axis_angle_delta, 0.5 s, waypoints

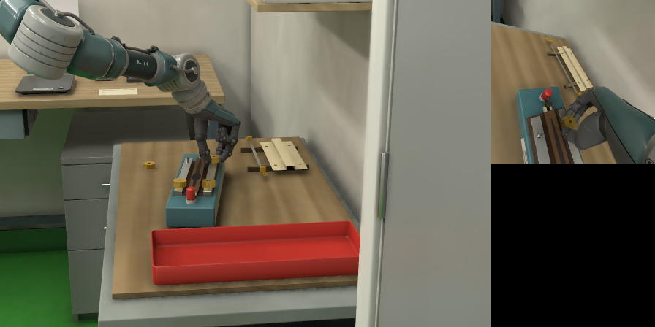R 529 -156 81, 0 -1 -100, 82 58 0, 17, tips 17 29 124, 23 63 127, 6 59 124, -10 41 57, -22 41 52. Base. Camera 415 -1785 623, 10 94 -32, 99 -11 0

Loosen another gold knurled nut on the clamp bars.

position: -0.2 0.2 -0.1; rotation: 0.01 0.01 1.00 34.7; gripper: 0.0; thumb: 0.0 1.8 -0.5; index: -0.2 -1.9 -0.6; middle: 0.0 -0.8 -0.3; ring: 0.0 0.1 -0.2; little: 0.0 0.1 -0.1
base: 0.0 0.0 0.0
